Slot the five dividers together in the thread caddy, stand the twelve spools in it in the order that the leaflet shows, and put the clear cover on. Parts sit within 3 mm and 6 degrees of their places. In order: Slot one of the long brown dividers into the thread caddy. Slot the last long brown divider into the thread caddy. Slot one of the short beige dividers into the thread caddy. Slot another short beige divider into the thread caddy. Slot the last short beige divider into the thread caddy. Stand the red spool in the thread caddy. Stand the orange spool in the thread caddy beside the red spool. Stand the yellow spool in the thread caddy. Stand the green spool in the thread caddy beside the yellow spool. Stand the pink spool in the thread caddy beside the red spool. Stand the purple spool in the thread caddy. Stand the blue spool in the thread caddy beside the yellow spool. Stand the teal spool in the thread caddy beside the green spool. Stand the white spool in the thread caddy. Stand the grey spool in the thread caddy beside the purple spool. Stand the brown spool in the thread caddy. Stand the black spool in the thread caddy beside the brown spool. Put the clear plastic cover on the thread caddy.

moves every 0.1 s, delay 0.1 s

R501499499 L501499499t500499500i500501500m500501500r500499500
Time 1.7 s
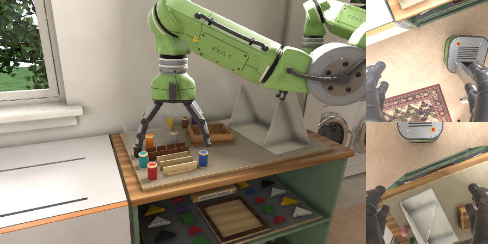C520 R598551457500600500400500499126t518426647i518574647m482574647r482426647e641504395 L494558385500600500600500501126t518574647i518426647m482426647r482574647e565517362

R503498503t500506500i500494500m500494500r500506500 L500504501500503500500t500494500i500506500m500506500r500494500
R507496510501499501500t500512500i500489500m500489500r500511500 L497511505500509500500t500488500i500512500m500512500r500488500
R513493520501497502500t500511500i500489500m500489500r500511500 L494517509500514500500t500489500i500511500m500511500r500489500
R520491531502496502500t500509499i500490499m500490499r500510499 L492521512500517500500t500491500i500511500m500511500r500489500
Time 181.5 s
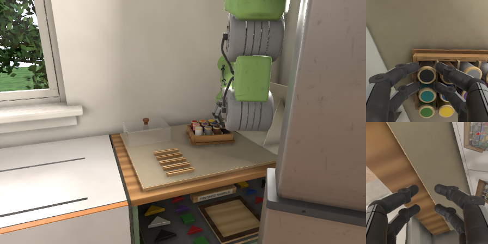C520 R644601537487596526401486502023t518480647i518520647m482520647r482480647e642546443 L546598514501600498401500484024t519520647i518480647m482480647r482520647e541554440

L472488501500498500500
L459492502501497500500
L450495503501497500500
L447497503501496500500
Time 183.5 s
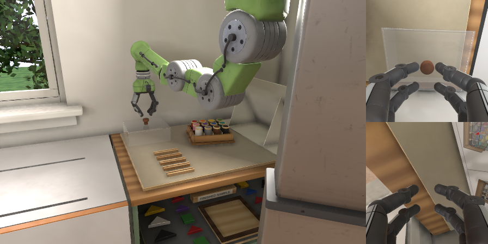C520 R644601537487596527401486502023t518480647i518520647m482520647r482480647e642546443 L459588522501600500406501465024t519520647i518480647m482480647r482520647e502536459

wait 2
L501499499
hold
L502498499
hold
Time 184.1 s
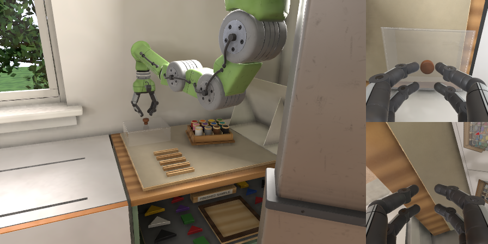C520 R644601537487596526401486502023t518480647i518520647m482520647r482480647e642546443 L459588522500600500406500465024t519520647i518480647m482480647r482520647e502536459

hold
hold
L501505496500501501500t500498499i500503499m500503499r500497499
L501511494t500496499i500505499m500505499r500495499
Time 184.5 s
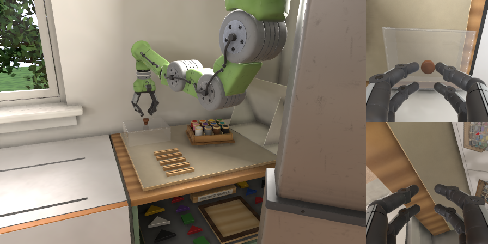C520 R644601537487596526401486502023t518480647i518520647m482520647r482480647e642546443 L459588522500600500406500465024t519520647i518480647m482480647r482520647e502536459

L501515495500501500500t500499500i500502500m500502500r500498500
L501515498t500498499i500503499m500503499r500497499
L501515499t500501501i500499501m500499501r500501501
L501513499
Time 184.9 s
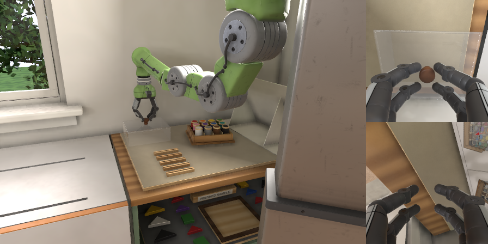C520 R644601537487596527401486502023t518480647i518520647m482520647r482480647e642546443 L459595521500600500406500466017t519517646i518484646m482484646r482516646e502540457

L501507498
hold
hold
hold
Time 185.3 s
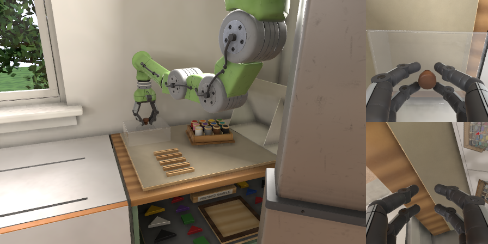C520 R644601537487596526401486502023t518480647i518520647m482520647r482480647e642546443 L459598521500600500406500466020t519518647i518482647m482482647r482518647e503542457

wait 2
Lt500494500i500506500m500506500r500494500
L500499499
Lt500494500i500506500m500506500r500494500
Lt500494500i500506500m500506500r500494500
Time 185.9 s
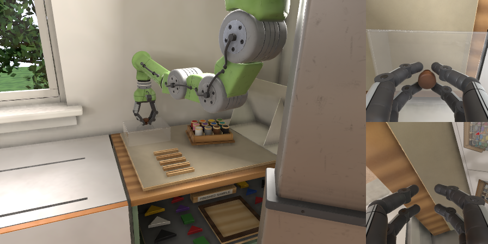C520 R644601537487596526401486502023t518480647i518520647m482520647r482480647e642546443 L459598521500600500406500466010t519513647i518487647m482487647r482513647e503542457

Lt500494500i500506500m500506500r500494500
Lt500494499i500506499m500506499r500494499
Lm500504498r500496498
L501499499t500494497i500509496m500509496r500491496
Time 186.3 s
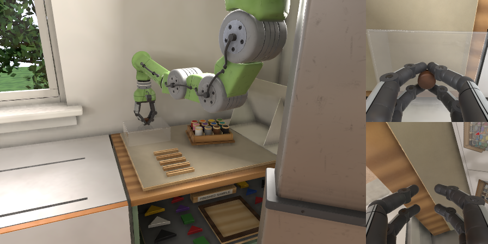C520 R644601537487596526401486502023t518480647i518520647m482520647r482480647e642546443 L459598521500600500406500466000t519506647i518493647m482493646r482506646e503542457

hold
Lt500494497i500509496m500509496
Lt499493497i500510496m500510496r500490496
Lt499492497i500512495m500512495r500489495
hold
L501497498r500489495
L502490498t500492496
L505482499
L513474499500501500500t500491496i500513494m500512494r500488494
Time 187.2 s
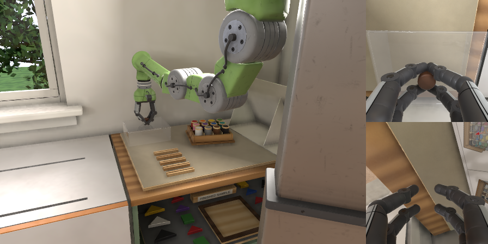C520 R644601537487596526401486502023t518480647i518520647m482520647r482480647e642546443 L459597521500600500406500466000t518506647i518494647m482494646r482506646e503542457

L523469499500502500500
L531469499500502500500t500490495i500514493m500514493r500486493
L536473500500502500500t500489495i500516492m500516493r500484493
L539478500499503499500t500489494i500517491m500516492r500484492
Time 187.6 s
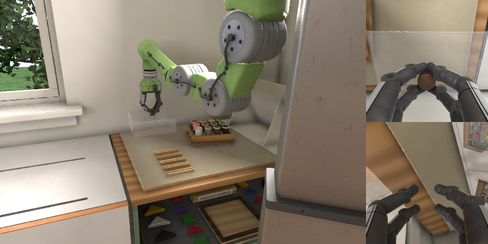C520 R644601537487596526401486502023t518480647i518520647m482520647r482480647e642546443 L467586521500600501405500468000t519505646i518494647m482494646r482506646e507538456

L540482500499503499500
L541487499499503499500
Re500500502 L543491499499503498500e520495496
Re500501502 L544493499500504498500e520496495
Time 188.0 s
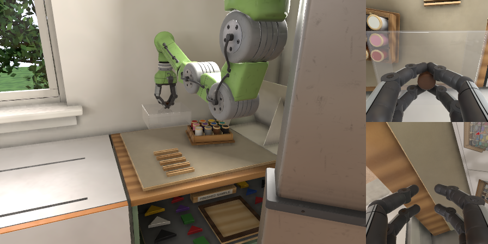C520 R644601537487596526401486502023t518480647i518520647m482520647r482480647e642546443 L484579522500600500404500472000t519505646i518494646m482494646r482505646e516537454

L544495499500504499500
L544498499499503500500
L544499499499503500500
L544498499500503500500
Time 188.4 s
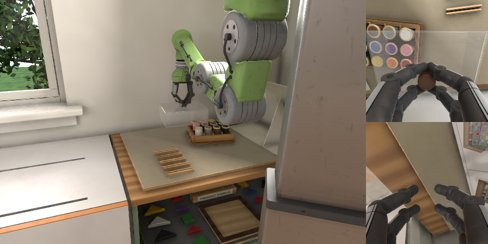C520 R644601537487596526401486502023t518480647i518520647m482520647r482480647e642547443 L502577522501600500403501477000t519505646i518494646m482494646r482505646e524537451

L544497499500503500500
L543497499500503500500
L540497499500503500500
L531500499500502500500
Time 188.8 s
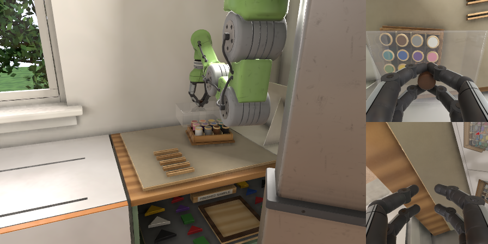C520 R644601537487596526401486502023t518480647i518520647m482520647r482480647e642547443 L521577522500600500402500481000t519505646i518494646m482494646r482505646e532538449

L521502499500502500500r500484492
L511502498
hold
L500499498500500499500
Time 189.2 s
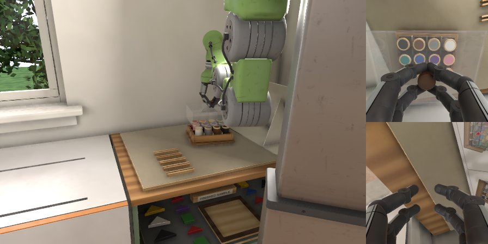C520 R644602537487596526401486502023t518480647i518520647m482520647r482480647e642547443 L530578522499600500401499484000t519505646i518494646m482494646r482505646e536539448

hold
L500500499
L500505498501501500500
L500511498502501500500
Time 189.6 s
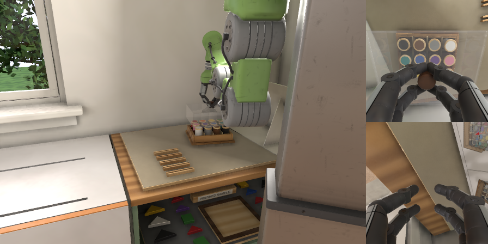C520 R644601537487596526401486502023t518480647i518520647m482520647r482480647e642547443 L530578522500600500401500484000t519505646i518494646m482494646r482505646e535539448

L500516497502501500500
L500517498
L500514498
L501510499
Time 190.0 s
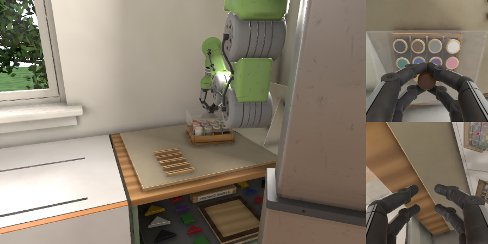C520 R644601537487596526401486502023t518480647i518520647m482520647r482480647e642547443 L530585521500600502401501485000t519505646i518494646m482494646r482505646e535545447

L501507499
L501506498
hold
hold
